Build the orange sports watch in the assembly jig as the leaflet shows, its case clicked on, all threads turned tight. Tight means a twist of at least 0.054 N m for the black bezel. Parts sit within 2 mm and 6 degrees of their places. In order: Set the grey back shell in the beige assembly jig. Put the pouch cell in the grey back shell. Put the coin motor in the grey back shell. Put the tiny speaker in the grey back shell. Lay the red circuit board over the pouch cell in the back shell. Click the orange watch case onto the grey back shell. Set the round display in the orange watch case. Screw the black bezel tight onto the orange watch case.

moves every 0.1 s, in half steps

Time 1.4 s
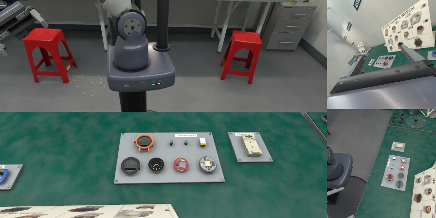C542 R414558373567507426429537440110e430492435

hold
R503500500
R507500499500498503500
R518502496500492508500
R530504494497486514500
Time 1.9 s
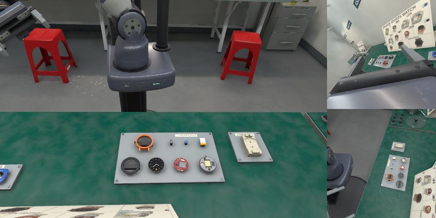C542 R416559373569509428430535438110e431492435

R543508492497482520500
R552510494495478524500
R562510496492472530500
R569514497491464534500
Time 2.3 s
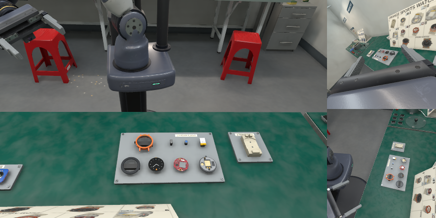C542 R427561372577519439437520425110e436490433

R575516503489458538500
R579518510484454541500
R582518516481448543500
R580520523476440545500
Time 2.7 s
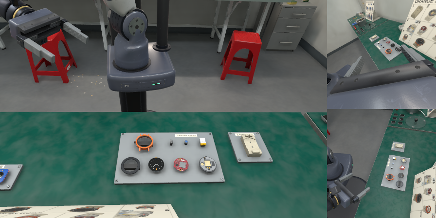C542 R444565373585539465464495407110e446487431

R576522530474434545500
R570524535471428545500
R561524538468422545500
R549526536464414543500
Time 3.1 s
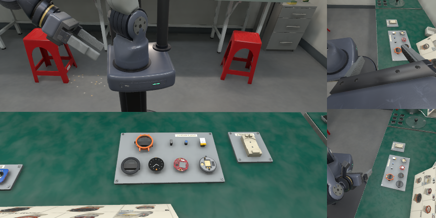C542 R460570380577563498522470407110e458484435

R532528528460408542500
R518530513457402539500
R507530496455396534500
R499530473454388533500
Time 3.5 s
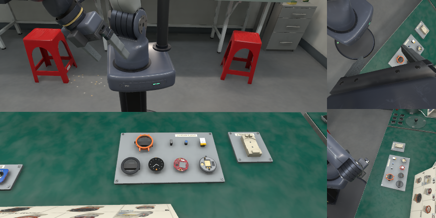C542 R465576383546586521585464461110e465483438

R497528450457386530500
R503524431460382527500
R513518418463382525500
R524510410464380526500
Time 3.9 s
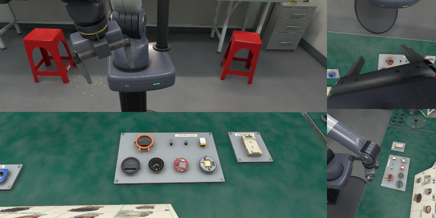C542 R466582369508598516585485550110e468483434

R537504406467380526500
R551496406473384526500
R566490407474386528500
R580484412477388528500
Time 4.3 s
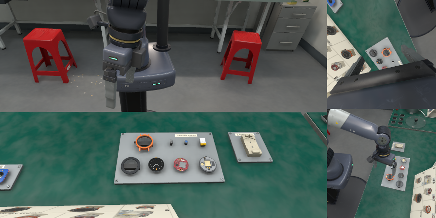C542 R477581349484598489513513598110e473484429

R592480423478392529500
R600476431478398529500
R606474440481404529500
R606474454481414529500
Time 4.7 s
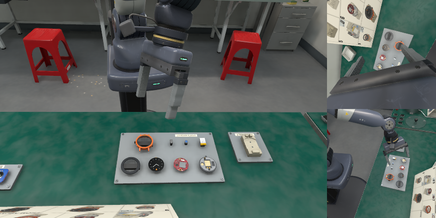C542 R499576333482590460437520575110e479485426

R604476464481422526500
R598476475483430525500
R592478483484438524500
R582480490485446520500
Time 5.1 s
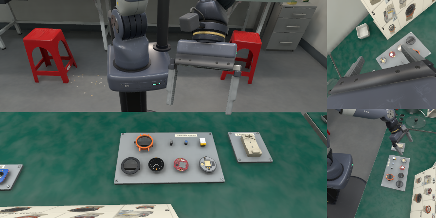C542 R521571327491581441405510528110e485486425

R567484494487456515500
R554486498490466513500
R540490501493476510500
R524494502494484506500
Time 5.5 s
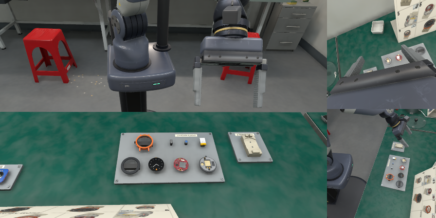C542 R534569327500575434400501501110e487487426

R510496502
R500496500500498500500
R497498500
hold
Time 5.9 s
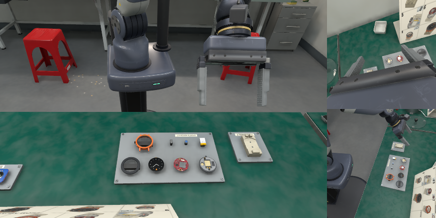C542 R535568327501575434400500498110e488487426

hold
hold
hold
R496498501
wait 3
R499502501
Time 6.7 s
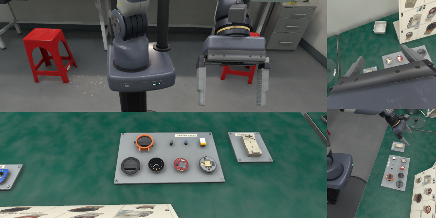C542 R535568327501575434400500498110e487487426

R499510501e500512500
R499522501e499526501
R497534500e499538501
R497542500e500542500
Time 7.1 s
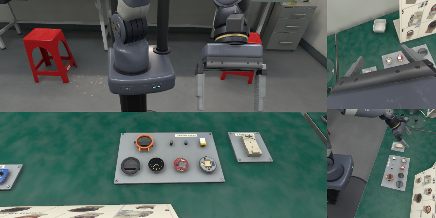C542 R535573327501575434400500498110e487492426

R497552500e503544497
R499552501e503544497
R499542501e500542500
R499540501e499542501
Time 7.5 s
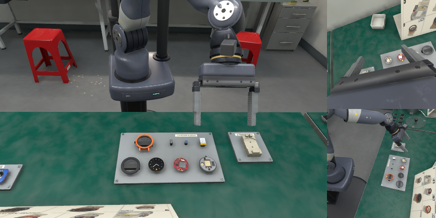C542 R535584327501575434400500498110e488501425

R499542501e500542500
R499542501e500542500
R499540501e500542500
R497540500e500542500
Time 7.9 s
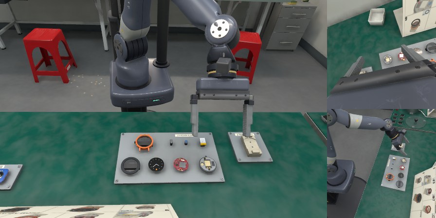C542 R535593327501575434400500498110e488510425

R497540500e500540500
R497538500e500540500
R499538501e499540501
R499538501e499540501
